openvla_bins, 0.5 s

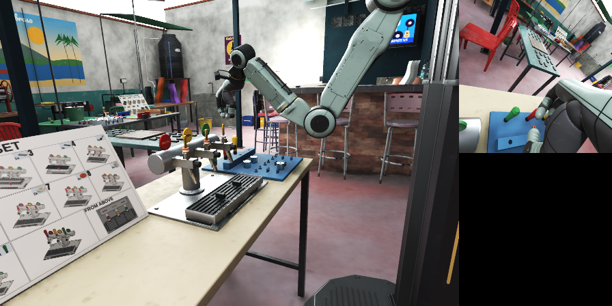R -12 -138 1084, 6 95 29, -44 -24 87, 10, tips 23 36 128, 23 77 131, 8 52 90, -13 49 79. Base. Camera 1149, -4 -97 -25

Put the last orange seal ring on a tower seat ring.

145 163 202 131 201 145 22 128 128 128 128 128 128 128 128 128 128 128 128 128 128 128
